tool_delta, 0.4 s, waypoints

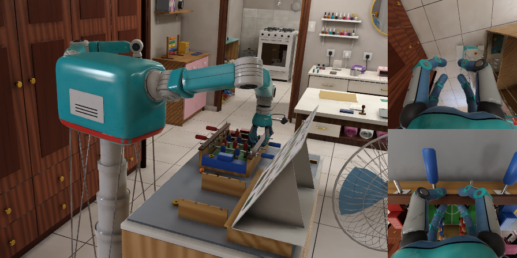R 296 582 1528, -1 100 1, -92 0 -40, 34, tips 0 -24 122, 24 0 122, 0 23 122, -23 0 123. L -291 510 2121, -1 100 -1, 98 1 18, 33, tips 0 23 123, 23 0 123, 0 -23 123, -24 0 123. Base. Camera 675, 1 33 94, 100 -4 0

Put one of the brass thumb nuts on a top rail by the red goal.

R500500500500500500512t500495501i506500501m500506501r493500500 L500500500500500500501t500500500i500500500m500500500r500500500 B500500500
